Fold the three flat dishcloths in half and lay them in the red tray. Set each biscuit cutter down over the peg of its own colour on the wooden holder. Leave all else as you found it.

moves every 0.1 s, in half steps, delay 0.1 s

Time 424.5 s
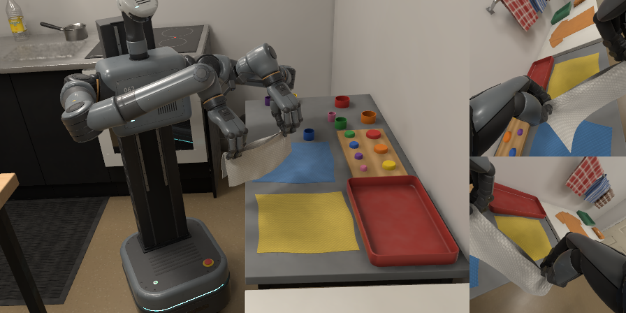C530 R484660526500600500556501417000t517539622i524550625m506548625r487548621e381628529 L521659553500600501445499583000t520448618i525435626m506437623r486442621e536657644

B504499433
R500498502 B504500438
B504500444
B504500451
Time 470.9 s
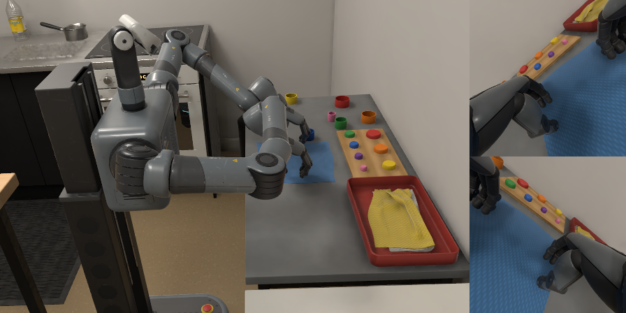C530 R535698563501600500599499489037t517520624i526573625m506573625r485573621e507645476 L540698608502600499401502511037t517480623i526427624m506426624r485426621e440619652

hold
hold
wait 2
R500502500 L500502500
R500504500
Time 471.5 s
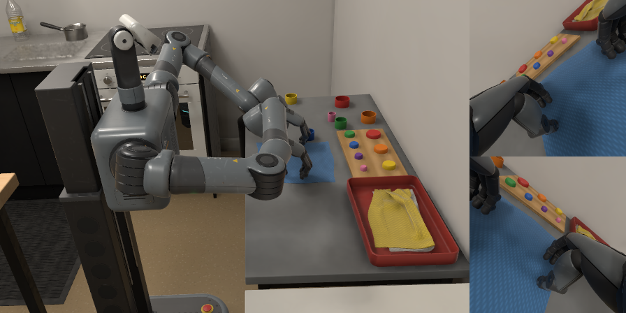C530 R535698563501600500599499489037t517520624i526573625m506573625r485573621e507645476 L540698608502600499401502511037t517480623i526427624m506426624r485426621e440619652

R500506500 L500504500
R500506500 L500506500
R500504500 L500506500
R500504500 L500504500
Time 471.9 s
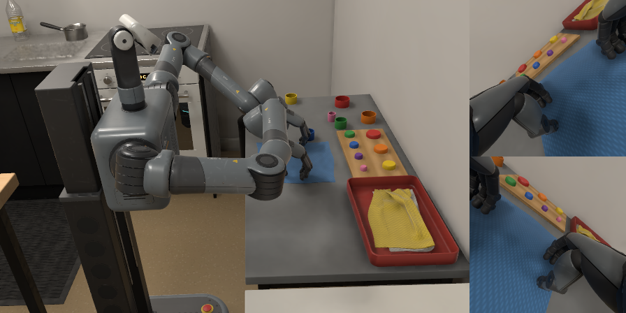C530 R535699563501600500599499489037t517520624i526573625m506573625r485573621e507646476 L540699608502600499401502511037t517480623i526427624m506426624r485426621e440620653

R500506500 L500504500
L500506498
hold
R500504500 L500502500
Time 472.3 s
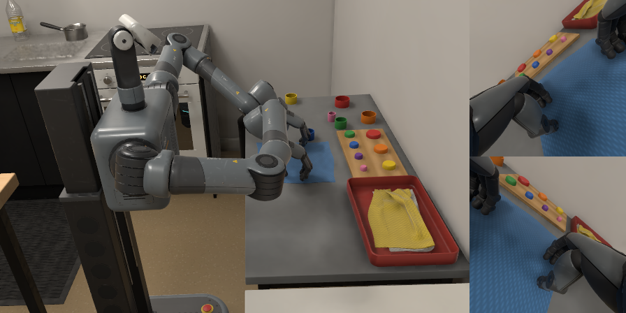C530 R535700563501600500599499489037t517520624i526573625m506573625r485573621e507646476 L540700608502600499401502511037t516480623i526427624m506426624r485426621e440622653

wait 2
Rt500499500
R500506500500500500500 L500504500
R500506500500500502500 Lt501501501
Rt501499500 Lm500501501
R500504500 L500506500
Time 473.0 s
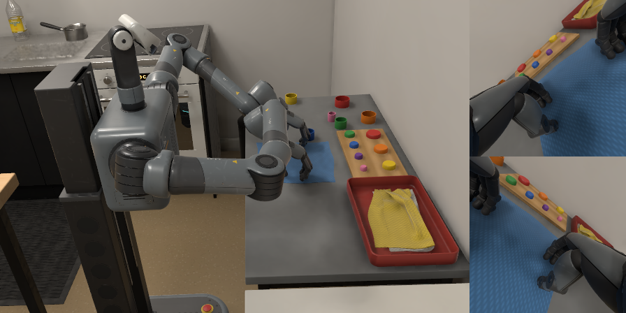C530 R535700563500600501599500489037t516520623i526573625m506573624r485573621e507646476 L540700608502600500401502511037t516480624i526427624m506426625r485426621e440622653

L500506500500500498500
Lt501501500
L498506500500500500500
Ri500501500 Lm500500499
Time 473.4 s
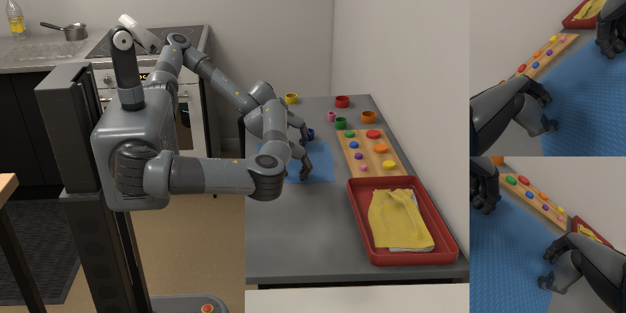C530 R535700563500600500599500489037t517520623i526573624m506573624r485573621e507646476 L540700608502600500401502511036t517480624i526427624m506427624r485426621e440621653

Rt501498500 L500506500m500500499
hold
Rt500504500i500496500m500495500r500495500 Lt500495500i500504500m500505500r500505500
Lm500504500
R500506500i500496500 L500504500500500500500m500505500r500505500
Rt500505500i500495500m500495500r500496500 L502504502t501494500i500504500m500505500r500505500
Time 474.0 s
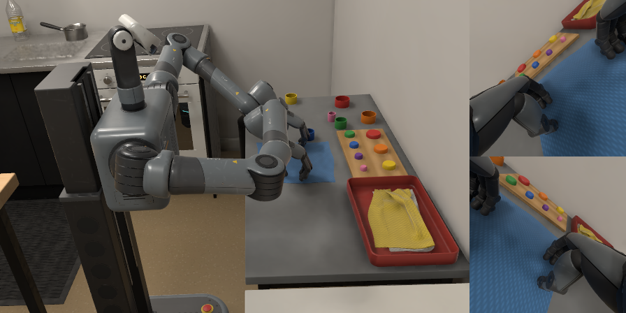C530 R535700563501600500599499489033t516521624i526570625m506571625r485569621e507646476 L539700608502600500401502511031t516478624i526430624m506430624r485430621e440621653

Rm500495500r500496500 L504504501500500500500i500504500r500505500
Rt501505500i500496500m500495500r500496500 Lt500494499m500505500r500505500
R502506498t501506500i500495500m500499500r500496500 L502504502t500492499i500504500m500505500r500505500
Rt501506500r500496500 Li500504500m500505500r500505500
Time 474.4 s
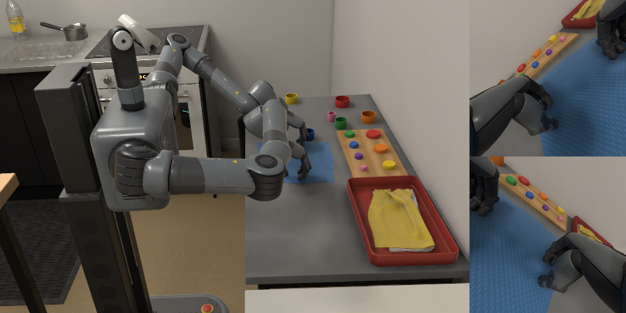C530 R535700563501600500599499490027t516524624i525565625m506569625r486564621e507646476 L539700608502600500401502511024t516476624i525434624m506437624r486436621e440621653

Rt500506499i500495500r500496500 Lm500505500r500505500
R500504500t500507499i500495500r500496500 Lt500493500i500504500m500505500r500506500
R502506500t500507499i500495500r500496500 Li500504500m500505500r500506500
Ri500495500r500496500 Lt501493499i500504500m500505500r501506500
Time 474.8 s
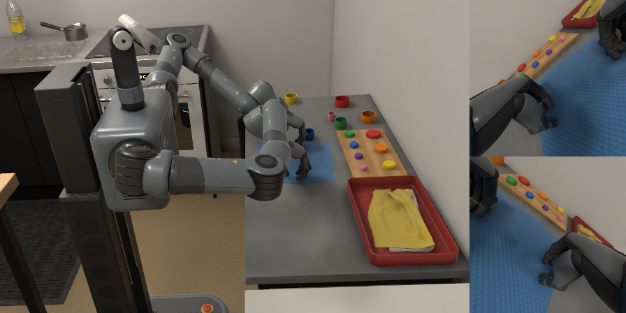C530 R535700563501600500599499490020t516529623i525560625m506570625r486560621e507646476 L539700608502600500401502511017t516474624i525438624m506442625r486442621e440621653

Rt500504500i499495500r500495500 Lt501490499i500504500m500505500r501506500
Rt500504500i499494499r500495500 Li500504500m500505500r501506500
Rt500504500i499493499r500495500 Li500504500m500505500r501506500
Rt500504500i500498499r500495500 Lt500491499i500504500m500505500
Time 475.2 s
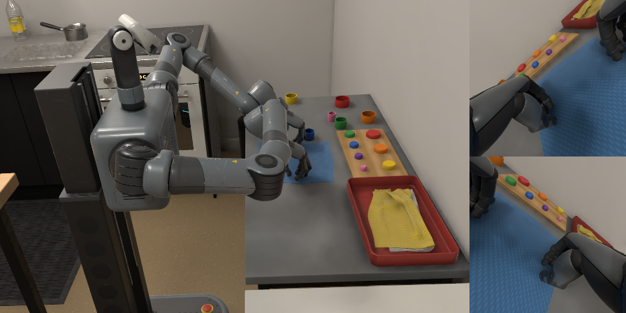C530 R535700563501600501599499489013t517533623i524557625m506569625r487555621e507646476 L539700608502600500401502511007t516469624i524443625m506448625r487449621e440621653

Rt500504500r500495500 Lt500491499i500505500m500504500
Rt500504500i500499499r500495500 Lt500491499i500505500
Rt500504500 Lt501491499i500505500
Rt500504500 Lt501491499i500505499
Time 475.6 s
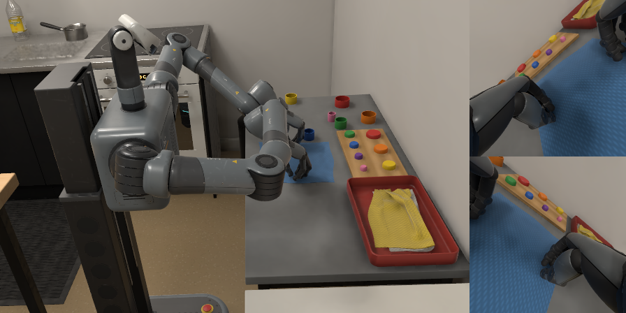C530 R535700563501600501599499489009t517538624i524557625m506569625r487548621e507646476 L539700608502600500401502511000t516464625i524449625m506452625r487452621e440621653

Rt500504500 Lt501490499
Rt500504500 Li500501500
Rt500505500 Lt502479492i499509496m500505497
Rt500505500 Lt505465484i499518492m500510495
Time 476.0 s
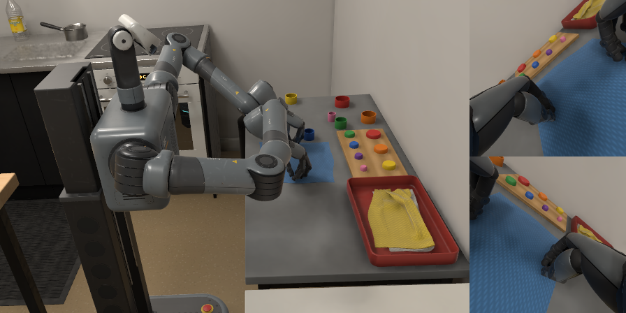C530 R535700563501600501599499489006t517541624i524557625m506569625r487548621e507646476 L539700608502600500401502511000t516462625i524450625m506452625r487452621e440621653

Rt501509497i500494498m500496499r499508500 Lt507457475i498524487m500513492
Rt503523489i499486495m500491497 Lt507460477m500512493
Rt506535480i498479491m500487496r499506500 Li498523488
Rt507535479i498478490m500488496 L502502500
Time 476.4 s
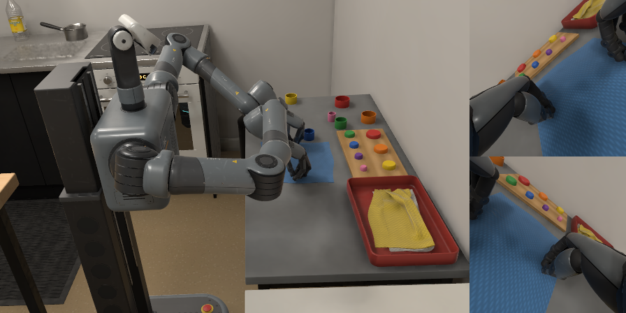C530 R535700563501600500599499489000t515549621i524554624m506562623r487555621e507646476 L539700608502600500401502511000t515457624i524452624m506453625r487452621e440621653

Rt508531481i498478489
Rt508527483
Rm500492497
hold
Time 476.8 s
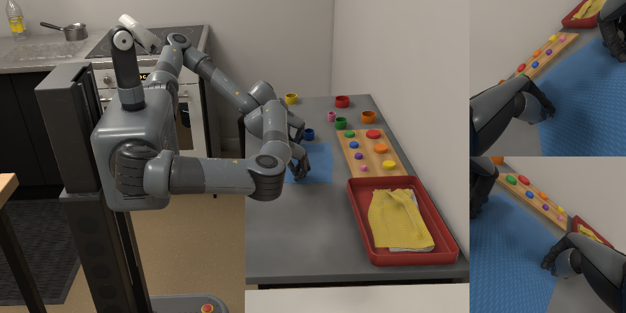C530 R535700563500600500599500489000t513556619i524548622m506563623r487555621e507646476 L539700608502600500401502511000t515457623i524452624m506453625r487452621e440621653

Rt509524485i499485492
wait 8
R500496500t508521487i499487493m500492497 L502496502t507465480i498520490m500510494r500499500
R500490500t506507496i500495498m500493499r500501500 L502490500t505476489i499512494m500505496r500498500
R502486500t504483504i501510502m500499501r499507500 L502486500t503498498i500497499m500494500r499492500
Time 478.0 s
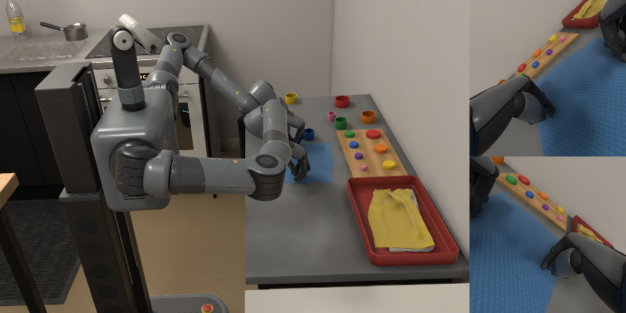C530 R535699563500600500599500489000t513555619i524548622m506563623r487555621e507646476 L540699608502600500401502511000t515456623i524451624m506451625r487452621e440620653

R500484498t500471504i502517502m500506501r499512500 L500486498500498502500t502512500i501489500m500487500r499486500
R500490498t500467504i502522502m500511500r499516500 L502490498t501518500i501487499m500479502r499483501
R501496496t499468504i502527504m500516501r498518500 L504494497t501523501i502480501m500480501r499484500
R503500495t503473501i502525501m500518500r498520500 L506498497t500521501i502478501m500482500r499485500
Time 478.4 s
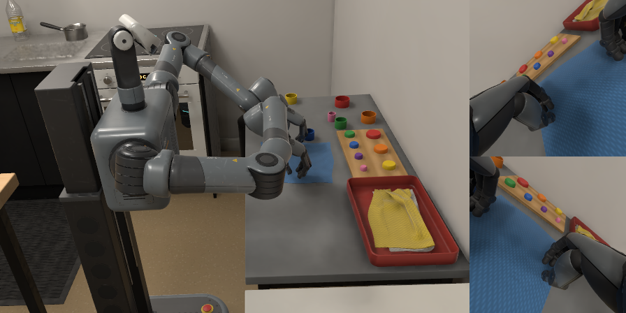C530 R535697562500600500599500489036t513522623i526572625m506575625r485574621e507644475 L540697608501600500401501510027t517475624i525433625m506430626r486433622e440620653

R503500495t504480500i502520500m500517500r499515501 L508498497t500520500i502478501m500485499r498483499
R501500496r499512500 L506500497t500517500i502482500m500483499r498480499
L504500497r499486500
R500500498 L504500497r499492500
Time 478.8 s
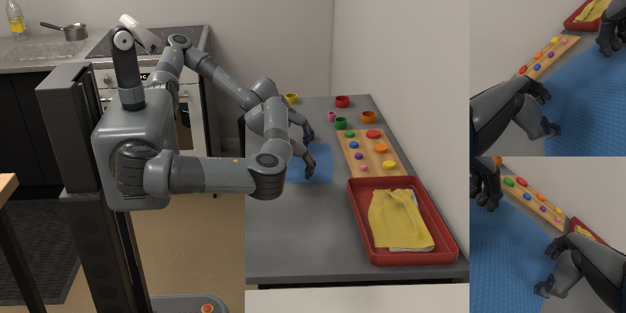C530 R535697562500600500599500489067t517505623i527589625m506589624r484589621e507644474 L541697607501600500401501510065t517494624i527412625m506412625r484413621e441623653

hold
R500502500
R500504500 L500502500
R500504500
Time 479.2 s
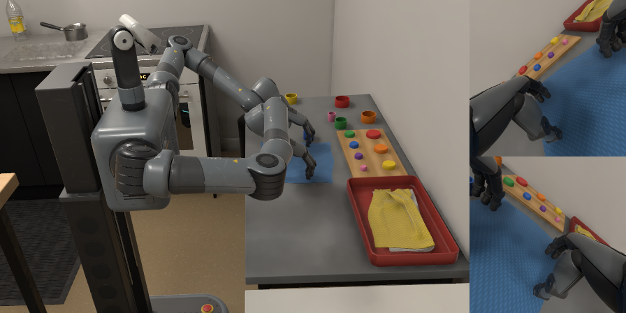C530 R535698562500600500599500489068t517505623i527589625m506589624r484589621e507644474 L542697607501600500401501510067t517495624i527412625m506411625r484411621e441624653

R500504500 L500504500
R500504500 L500504500
L500504500
R500502500 L500504500
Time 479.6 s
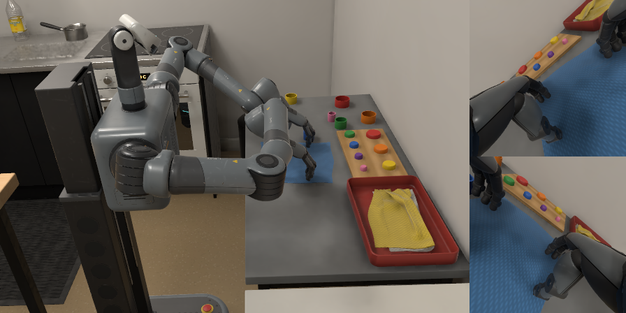C530 R535698562500600500599500489068t517505623i527589625m506589624r484589621e507645474 L542698607501600500401501510067t517495624i527412625m506411625r484411621e441624654

R500502500
R500502500 L500502500
R500502498 L500502498
hold
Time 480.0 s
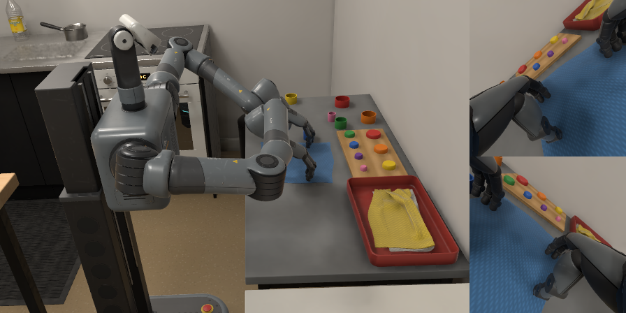C530 R535699562500600500599500489068t517505623i527589625m506589624r484589621e507645474 L542699607501600500401501510067t517495624i527412625m506411625r484411621e442625654

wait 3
R500500500
R500502500 L500502500
R500504500 L500504500
R500504500 L498506500
R500504500 L500506500
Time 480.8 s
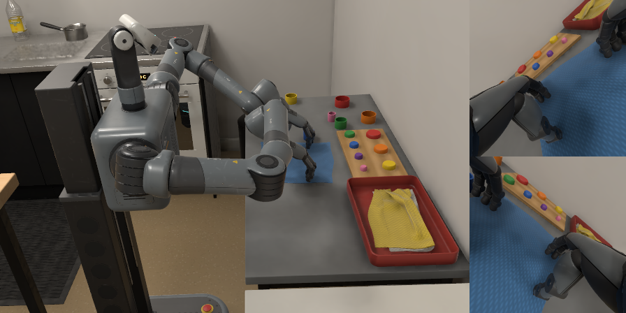C530 R535700562500600500599500489068t517505623i527589625m506589624r484589621e507645474 L542699607501600500401501510067t517495624i527412625m506411625r484411621e442626654

R498506500 L500504500
R498506500 L500504500
R498506500 L500506500
R500506500m500500501 L500506500
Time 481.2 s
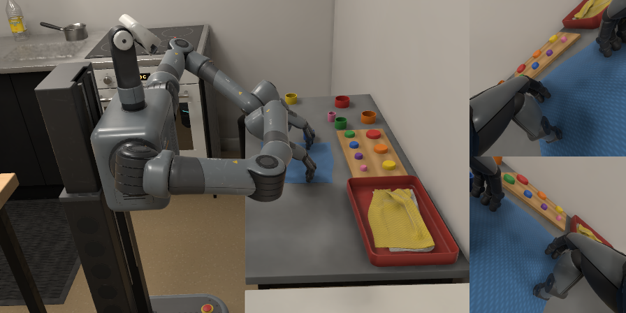C530 R535700562501600500599499489068t517505623i527589625m506589624r484589621e507645474 L542700607501600500401501510067t517495624i527412625m506411624r484411621e442627654

L500508500
Li500499500
Rt500499501 L500506500
hold
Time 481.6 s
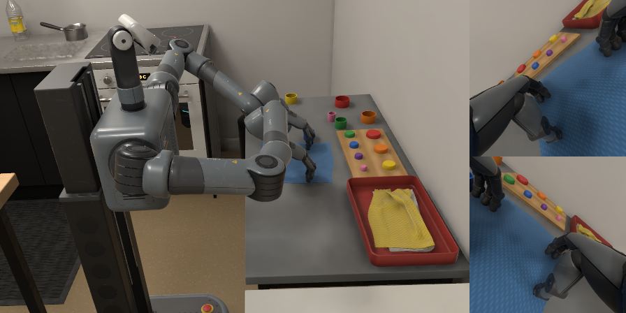C530 R535700562501600500599499489068t517505624i527589625m506589624r484589621e507645474 L542700607501600500401501510067t517495624i527412625m506411624r484411621e442627654

Rm500500501
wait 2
Rt500503500i500496500m500498500r500495500 Lt500498500i500501500m500503501r500502500
R500506500t501517499i499489500m500494499r501494500 Lt500496500i500504500m500505501r500505500
Rt502532496i499481499m500490499 Lm500505500
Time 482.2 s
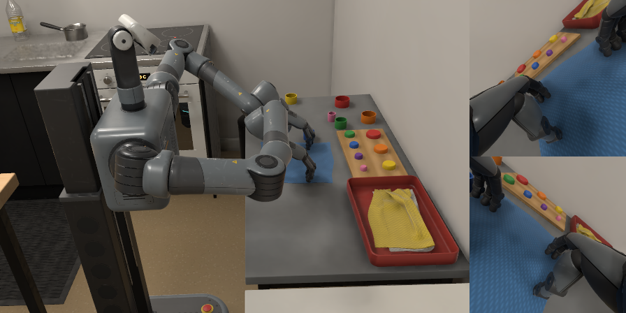C530 R535700562501600500599499489066t517505624i527587625m506589625r484587621e507645474 L542700607502600500401502510067t517495624i527412625m506412625r484412621e442627654

R500504500t503541491i498478497m500486498r500495500 L498506500t500496500i500504500m500505500r500505500
R502504500498500500500t503539489i498479496m500484498r501492500 Lt500496500i500504500r500505500
R502504500t503528489i498480495m500482497r501487500 Li500504500m500505500r500505500
Ri499485496m500484498r501485500 Lt500496500i500504500m500505500r500505500
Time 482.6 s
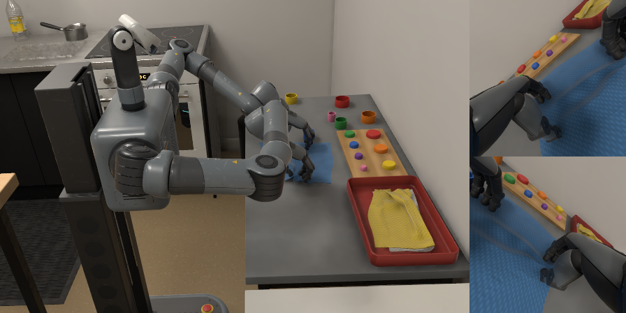C530 R535700562500600500599500489005t519546616i525562622m506572622r485577621e507645475 L542700607502600500401502510060t517492624i527417625m506414625r484419621e442627654

R498504500t501512495i499486496m500487498r501487500 Lt500496500i500504500m500505500r500505500
Rt501514494i499485495m500490499r501490500 Lt500496500i500505500m500505500r500505500
Rt502515493i499484494m500491498r501492500 Lt500495500i500505500m500505500r500505500
Rt502516492i499483494m500490498r501494500 Li500505500m500505500r500505500
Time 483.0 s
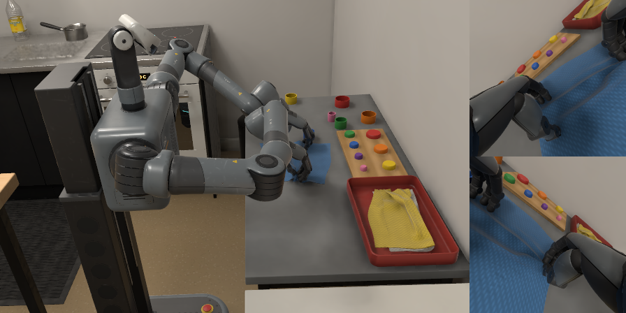C530 R535700562501600500599499489000t519546617i525560623m506563622r486564621e507645475 L542700607502600500401502510055t516490624i526421625m506416625r485424621e442627654

Rt502517491i498482493m500490497r500495500 Lt500495500i499506500m500505500r500505500
Rt502518491i498481493m500490497r500496500 Li499506500m500505500r500505500
Rt502519490i498480492m500489496r500497500 Lt500495500i499506500m500505500r500505500
Rt502520490r500497500 Lt500495500i499507500m500505500r500505500
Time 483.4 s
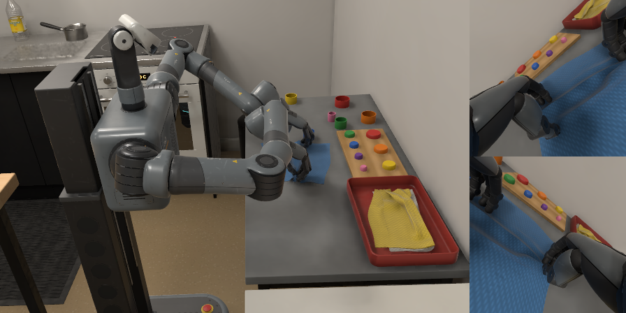C530 R536700562501600500599499489000t519546618i525559623m506561623r487557621e507645475 L542700607502600500401502510048t516487624i526424625m506419625r485430621e442627654

Ri498479491m500489496 Lt500495500i500505500m500506500r500506500
R498506498t502521489m500489496r500498500 Lt501495500i500503499m500506500r500506500
Rt503522489i498479491m500488496r500498500 Lt501495500m500506500r501506500
R498506498t503522488i498479491 Lt500495500m500506500r501506500
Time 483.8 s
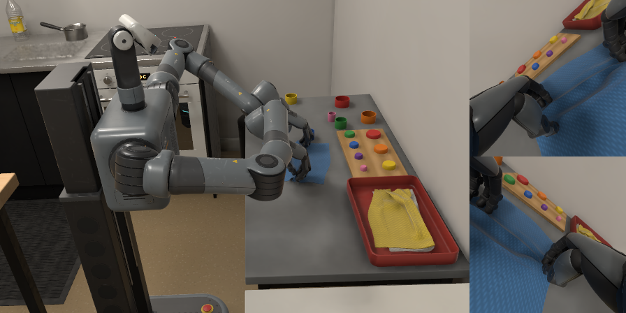C530 R536700562501600500599499490000t519546619i524558624m506560624r487555621e507645475 L542700607502600500401502510039t517482624i526427625m506427625r486438621e442627654

R498506498t503522488i498479491m500488495r500498500 Lt500494500m500506500r501506500
R498506498t503523487i498478490m500487494 L500506502t500494500m500506500r501506500
Rr500498500 Lt500493499m500506499r501506499
R498506498i498478490m500487494 Lt500492499m500506499r501506499
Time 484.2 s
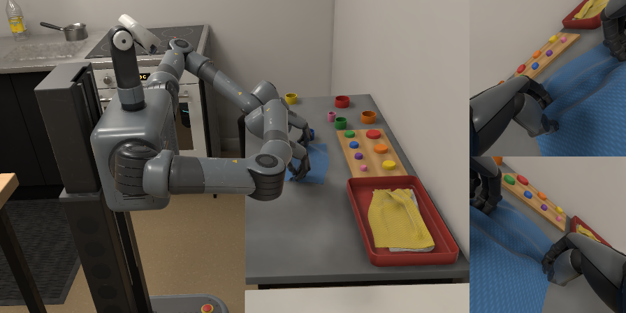C530 R536699562501600500599499490000t518546619i524557624m506559624r487553621e507645475 L542700607501600500401501510034t516480624i526428625m506431625r487444622e442627654

Lt500497499m500506499r501506500
Rt503524487 L502504502m500505500r500505500
Ri498478490m500487495r500499500 Lm500504500r500505500
R498506498 L500504502m500504500
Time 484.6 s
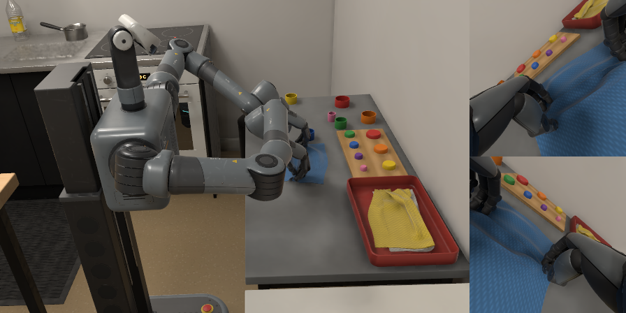C530 R536699562501600500599499489000t518546619i524557624m506559624r487552621e507645475 L542700607501600500401501510029t516478624i526428624m506438624r487450621e442627654

Rt503525486i498477489m500486494 Lm500505500
R498506498r500499500 L500504502500500500500
Rm500486493 L500506502m500505500
Rt504526485i498477489r500499500 Lm500505500
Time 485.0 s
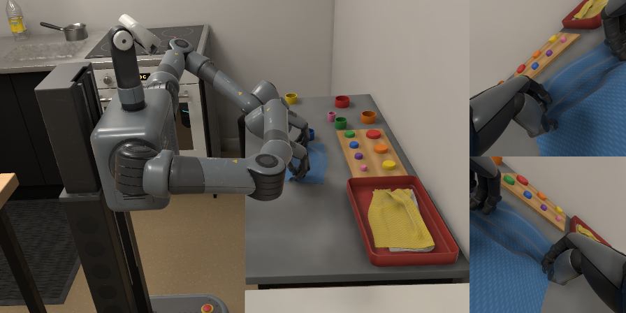C530 R536699562501600500599499489000t518546620i524556625m506558625r487550621e507645474 L542700607502600500401502511026t517478623i526428625m506442625r487452621e442627654

R498504500 Lt500498500m500501500r500498500
Lt501483497i499508499m500504498r499489500
R498506500i498476489m500486493 L496506503t503469490i499517496m500509495
Rr500499500 Lt505460483i498522493m500512494r499492500
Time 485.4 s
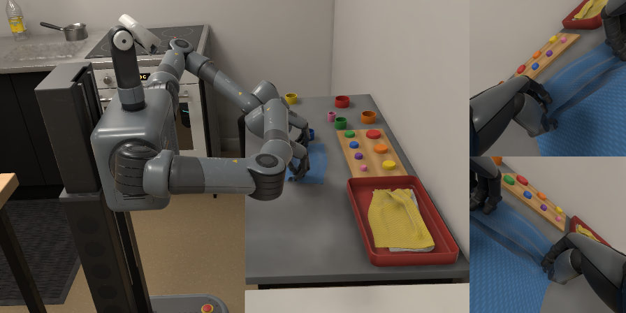C530 R535700562500600500599500489000t517550618i524554624m506552623r487550621e507645475 L542700607501600500401501511010t517466622i525435624m506445624r487445621e442626654

Rt505522487m500491496 Li499518494m500512495r500499500
R500502500 Lt503478490m500513495r500502500
Rr500499500 L498506502t503478489i499513495m500514494r500503500
R500504500i498477489 L500506500t503477489i499514495m500515494r500503500
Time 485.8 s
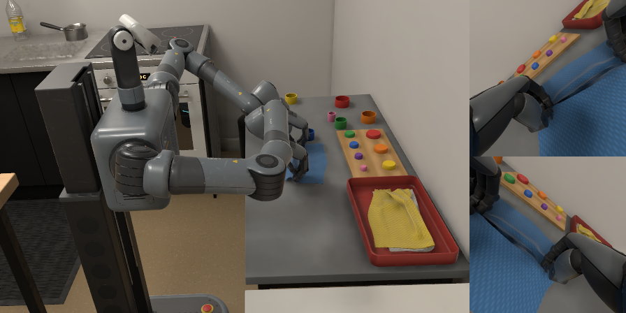C530 R535700562500600500599500489000t516550619i524554625m506551623r487549621e507645475 L542700607502600500401502511000t518457619i525441622m506444625r487444621e442626654

Rt505523486 Lt503476488i499515494m500516493r500503500
R500504500 Lr500503500
R500506500m500491496r500499499 Lt503475487i499516494m500517493r500503500
L498506502
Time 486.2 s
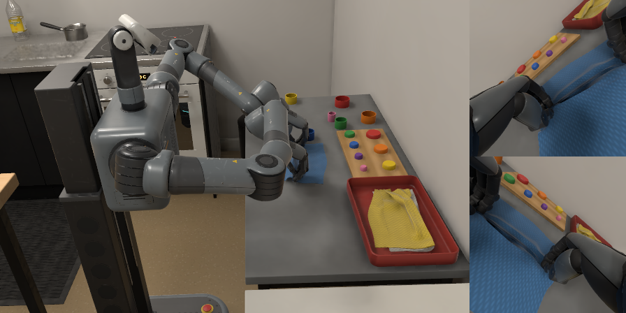C530 R535700562500600500599499489000t516550619i524554625m506551623r487548621e507645475 L542700607502600500401502511000t518457620i525441623m506445625r487448621e442627654

R500504500t505524486 Lt503474486i499517493
Lt503473486i499517493m500518492r500502500
hold
Rm500491495 L498506502t504472485
R500506500 Lt504471484i499518492m500519491r500502500
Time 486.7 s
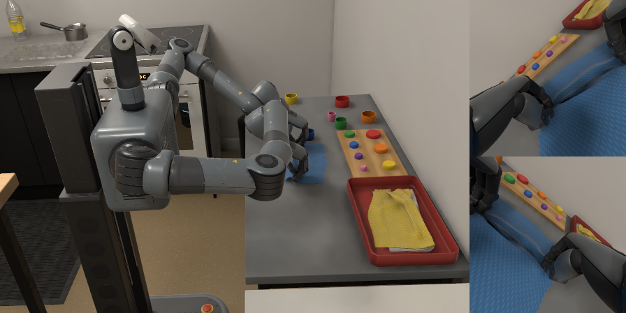C530 R535700561500600500599500490000t516550619i524554625m506551623r487547620e507645475 L542699607502600500401502511000t518457621i525442624m506446627r487450621e442626654

hold
R500504500
L498506502t504470484i499518492
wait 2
Li498519491r500501500
hold
R500506500 Lt504470483
hold
R500504500
hold
